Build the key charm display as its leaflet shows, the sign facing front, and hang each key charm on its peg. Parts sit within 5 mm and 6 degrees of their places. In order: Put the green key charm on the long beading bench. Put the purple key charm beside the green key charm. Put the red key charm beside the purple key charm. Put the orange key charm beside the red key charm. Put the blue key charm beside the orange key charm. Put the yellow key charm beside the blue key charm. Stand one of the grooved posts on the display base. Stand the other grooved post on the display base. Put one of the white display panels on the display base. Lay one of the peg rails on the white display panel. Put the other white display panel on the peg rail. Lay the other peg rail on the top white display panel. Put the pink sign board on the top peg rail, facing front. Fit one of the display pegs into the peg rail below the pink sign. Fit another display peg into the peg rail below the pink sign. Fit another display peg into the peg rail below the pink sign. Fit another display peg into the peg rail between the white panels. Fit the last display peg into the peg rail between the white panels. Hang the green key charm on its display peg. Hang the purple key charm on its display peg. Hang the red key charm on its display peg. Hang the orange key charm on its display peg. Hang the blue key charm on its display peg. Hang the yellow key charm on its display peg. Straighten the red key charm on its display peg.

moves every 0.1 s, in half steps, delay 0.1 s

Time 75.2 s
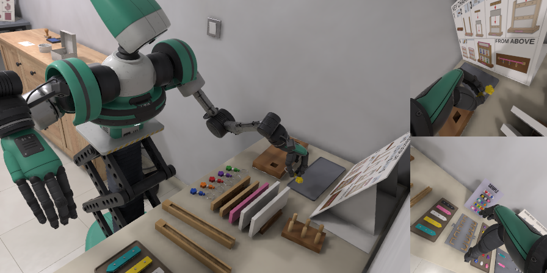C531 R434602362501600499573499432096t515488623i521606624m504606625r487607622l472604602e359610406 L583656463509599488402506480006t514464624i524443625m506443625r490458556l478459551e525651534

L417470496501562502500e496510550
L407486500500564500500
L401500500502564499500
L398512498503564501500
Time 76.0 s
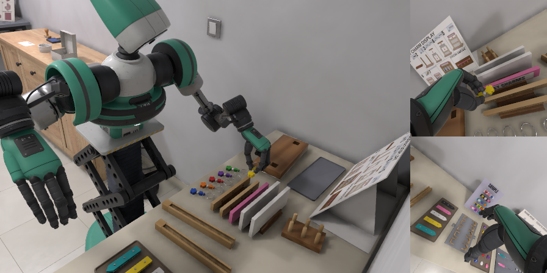C531 R434602362501600499573499432096t515488623i521606624m504606625r487607622l472604602e359610406 L546654460499599487423507563006t514464624i524443625m506443625r490458556l478459551e519656553

L413518474500562500500
L413518474500564500500
L413518474501564502500
L413516474503564501500
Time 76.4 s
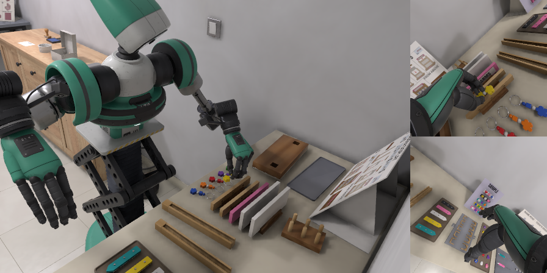C531 R434602362501600499573499432096t515488623i521606624m504606625r487607622l472604602e359610406 L528657455495599490457507590007t514465624i524443625m507443625r489457556l478459551e519656555

L413518472503562501500
L415518474500562500500
L418520475500560500500
L429526477501552502500
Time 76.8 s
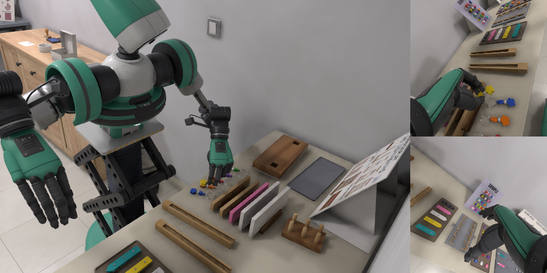C531 R434602362501600499573499432096t515488623i521606624m504606625r487607622l472604602e359610406 L510661450492600494499506600007t514465624i524443625m507443625r489457556l478459551e520656550

L443534481501542502500
L459538486501530502500
L474540492500518500500
L488534496498508501500
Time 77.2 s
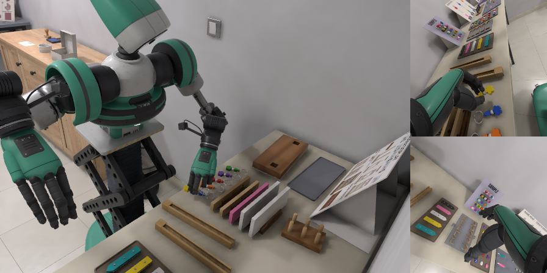C531 R434602362501600499573499432096t515488623i521606624m504606625r487607622l472604602e359610406 L499668447491600497526505596007t514465624i524443625m507443625r489457556l478459551e519656547

L496524499
L500514500t501489496i499505498m499506497
L500506500500500500500t500491498i499504499m499505498r500500499
hold
